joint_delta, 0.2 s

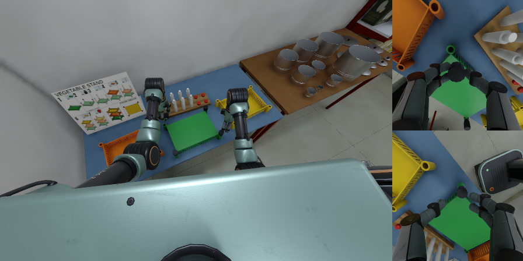R joints 10 -4 100 -4 -111 -160, 464 -215 173, -1 0 -100, -94 35 1, 44, tips 0 -31 145, 12 30 147, -12 30 146. L joints 31 -13 66 -11 -98 155, 573 126 162, -1 0 -100, 86 -51 0, 24, tips 0 20 146, 12 -21 147, -12 -20 146. Torso joints 826. Base. Camera 117 -7 827, 45 -5 -89, -11 -99 0

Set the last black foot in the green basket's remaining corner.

R491490478490531495499t500500500i500500500m500500500 L486511492509522502485t500489497i500509498m500509497 B500500500
